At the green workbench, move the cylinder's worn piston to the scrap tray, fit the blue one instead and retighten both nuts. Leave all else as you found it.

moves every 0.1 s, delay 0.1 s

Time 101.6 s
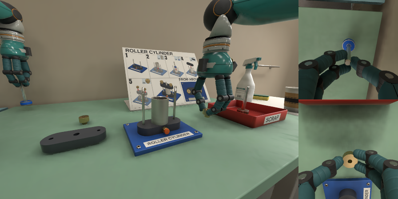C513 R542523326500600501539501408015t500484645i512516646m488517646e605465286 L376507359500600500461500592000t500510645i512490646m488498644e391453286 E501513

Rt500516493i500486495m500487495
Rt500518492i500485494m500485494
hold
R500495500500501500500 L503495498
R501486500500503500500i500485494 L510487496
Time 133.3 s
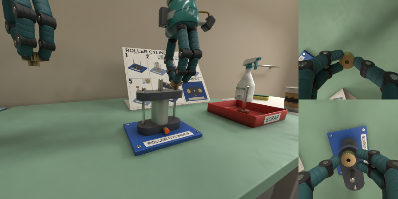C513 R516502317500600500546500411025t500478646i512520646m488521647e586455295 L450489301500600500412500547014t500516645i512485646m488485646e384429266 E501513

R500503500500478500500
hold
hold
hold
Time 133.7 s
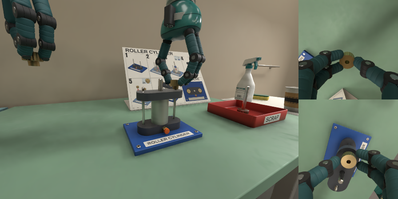C513 R516503317500600500571500429025t500478646i512520646m488521647e586456295 L450489301500600500412500547014t500516645i512485646m488485646e384429266 E501513

Rt500505500i500495500m500495500
hold
Rt500505500i500495500m500495500
Rt500503498i500499499m500499499
Rt500511495i500494497m500493497
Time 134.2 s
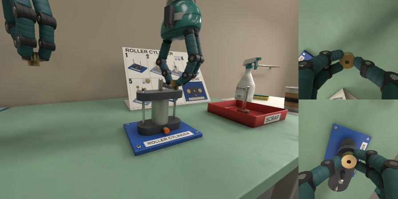C513 R516503317500600500570500429017t500482645i512516646m488517646e586456295 L450489301500600500412500547014t500516645i512485646m488485646e384429266 E501513

Rt500518492i500489495m500488495
R501499500500513500500t500520491i500487495m500486494
R501499499500537500500t500520491i500487495m500485494e502493498
R501499499500553500500t500520491 Li500512496
R500498499500558500500
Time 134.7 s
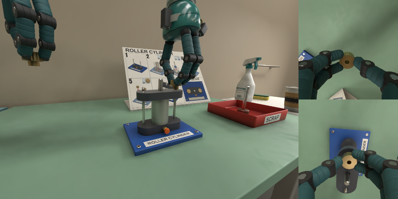C513 R516503317500600500541500409014t500483645i512514645m488516646e587455295 L450489301500600500412500547014t500516645i512485646m488485646e384429266 E501513

R500499499499559501500e501492498
R500499500500559501500
R500499500500559500500
R500499500500559500500
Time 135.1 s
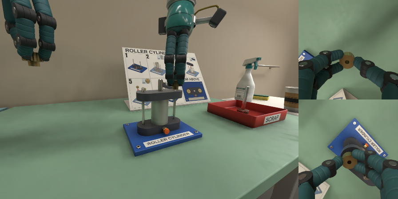C513 R516503317500600500447500415014t500484645i512514645m488516646e587452294 L450490301500600500412500547014t500516645i512485646m488485646e384429266 E501513

R500499500500559501500e500492498
R499499500500559501500
R499499501500559501500e499491498
R499499501500559501500
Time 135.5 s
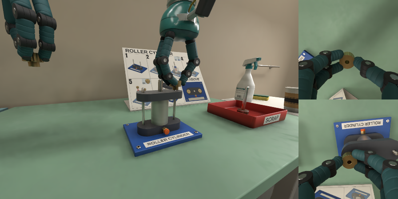C513 R516503317500600500403500476014t500484645i512514645m488516646e587450294 L450490301500600500412500547014t500516645i512485646m488485646e384429266 E501513

R499499501500559500500
R500499502500559500500e499491498
R500499502500559501500
R500499502500559501500e500490497
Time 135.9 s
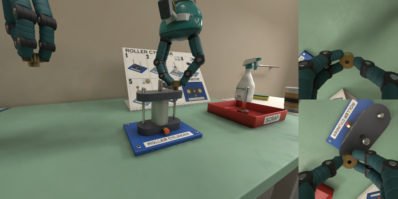C513 R516503317500600500427500568014t500484645i512514645m488516646e587446293 L450490301500600500412500547014t500516645i512484646m488485646e384429266 E501513

R500499502500559500500
R500499502500559500500
R501499502501559500500e499489496
R501499502501559500500
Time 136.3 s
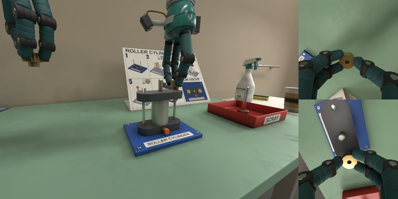C513 R516503317500600500505500600014t500483645i512514645m488516646e586442292 L450490301500600500412500547014t500516645i512485646m488485646e384429266 E501513

R501499502500559500500
R502499502500559501500e499489496
R502499501500559501500
R502499501500559500500
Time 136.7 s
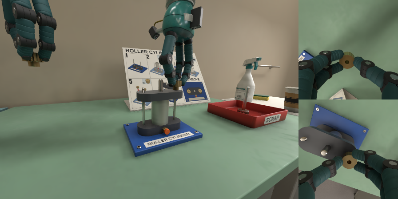C513 R516504317500600500580500560014t500484645i512514645m488516646e585438290 L450490301500600500412500547014t500516645i512485646m488485646e384429266 E501513

R502499501500546500500
R502499500500523500500
R502499500
hold
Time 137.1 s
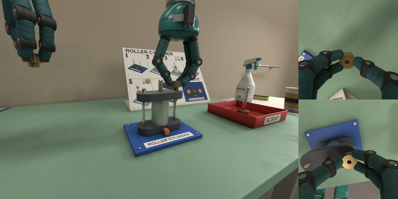C513 R516504317500600500598500521014t500483645i512514645m488516646e585436290 L450490301500600500412500547014t500516645i512484646m488485646e384429266 E501513

hold
R502498500t500510496i500494498m500492497
R502497500500498499500t500499500i500499500m500499500
R502497500500492499500t500499500i500501500m500502500
R501496500500483500500t500498500i500503500m500503500
R501497499500466500500m500503500e502502500
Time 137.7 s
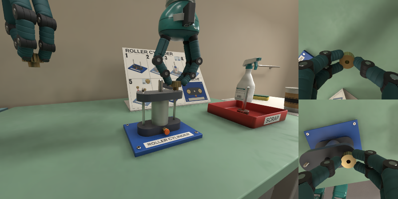C513 R516503317500600500597500526018t500480646i512515646m488516646e585436290 L450490301500600500412500547014t500516645i512485646m488485646e384429266 E501513

R501498499500451500500t500500499
R500499500500444500500i500501500
R500500500500443499500e502509503
R500500500501443499500i500501500
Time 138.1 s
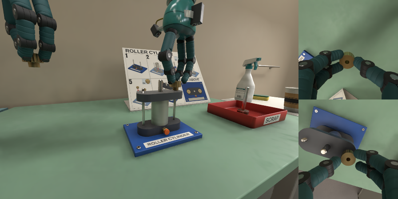C513 R516502317500600500553500585021t500480645i512517646m488519646e586440291 L450490301500600500412500547014t500516645i512485646m488485646e384429266 E501513

R500500500500442500500
R500500500500442500500i500501500e501508502
R501500500500443500500t500499500i500502500m500501500
R501500500500443499500
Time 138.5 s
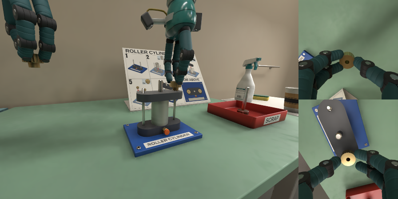C513 R516502317500600500470500595022t500480645i512518646m488519646e587443292 L450490301500600500412500547014t500516645i512484646m488485646e384429266 E501513

R500500500500443499500t500499501i500502501e500506502
R500501500500443500500
R500500500500443500500
R500500500500443500500i500501500m500501500
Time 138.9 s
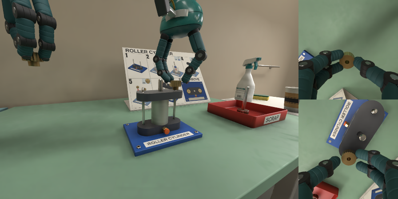C513 R516502317500600500408500540025t500478646i512520646m488520646e587447293 L450490301500600500412500547014t500516645i512485646m488485646e384429266 E501513

R500500501501443500500e499506502
R500500500501443499500
R500500500500443499500
R500500500500443500500e498505502
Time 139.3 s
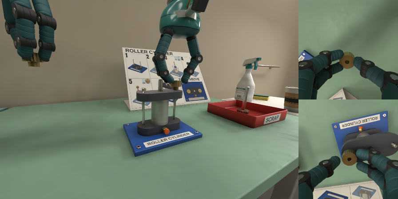C513 R516502317500600500406500467025t500478646i512521646m488521646e587449294 L450490301500600500412500547014t500516645i512484646m488485646e384429266 E501513

R500500500500443500500
R500500500501442500500
R500500500501442499500
R500500500500443499500e498506502
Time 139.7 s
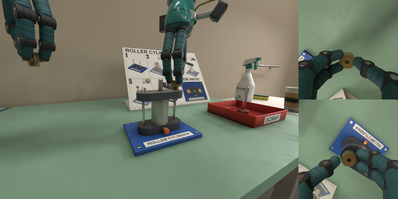C513 R516502317500600500463500407025t500478646i512521646m488521646e587452294 L450490301500600500412500547014t500516645i512485646m488485646e384429266 E501513

R499500500500443499500
R499503500500443500500e500506501
R500505500500447500500
R500503500500467500500
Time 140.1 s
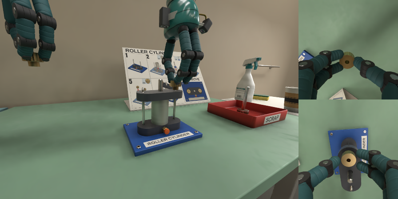C513 R516502317500600500546500411025t500478646i512521646m488521646e586455295 L450490301500600500412500547014t500516645i512485646m488485646e384429266 E501513

R500502500500488500500
hold
hold
Rt500505499i500496500m500497500
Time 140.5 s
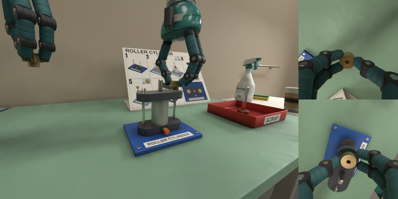C513 R516503317500600500570500429025t500478646i512521646m488521646e586457295 L450490301500600500412500547014t500516645i512484646m488485646e384429266 E501513

Rt500506499m500496500
Rt500505500i500496500
Rt500499500i500496500m500496500
Rt500504498i500498499m500498499
Rt500512495i500493497m500493497
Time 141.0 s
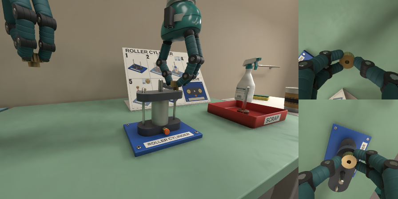C513 R516503317500600500570500428018t500481645i512515646m488517646e586457295 L450490301500600500412500547014t500516645i512484646m488485646e384429266 E501513

Rt500517493i500491496m500491496
Ri500491497m500490497
R501499499500504500500t500517493i500490497m500489496
R501499499500524500500t500519492i500489496m500487496
R500499499500546500500t500520491m500487495e500493499
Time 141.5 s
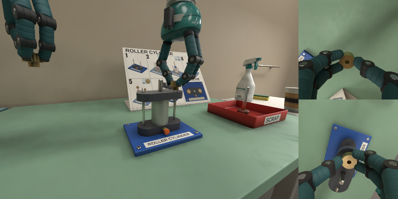C513 R516503317500600500565500424015t500483645i512513645m488516646e586457295 L450490301500600500412500547014t500516645i512485646m488485646e384429266 E501513

R500499499500556500500
R500499499500559501500
R500499499500559501500e501492498
R500499499500559501500
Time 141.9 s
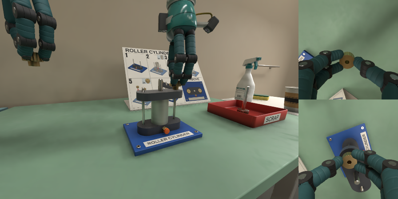C513 R516503317500600500499500400014t500484645i512513645m488516646e587455295 L450490301500600500412500547014t500516645i512485646m488485646e384429266 E501513

R499499500500559500500
R499499500500559500500e500491498
R499499500500559501500
R499499501500559501500
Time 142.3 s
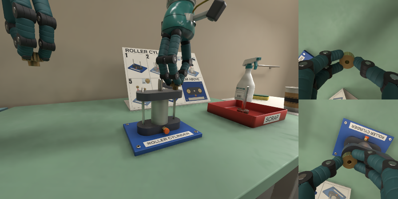C513 R516503317501600500416501446014t500484645i512514645m488516646e587450294 L450489301500600500412500547014t500516645i512484646m488485646e384429266 E501513

R499500501500558501500
R499500501500559501500e499491498
R500499502500559501500
R500499502500559500500
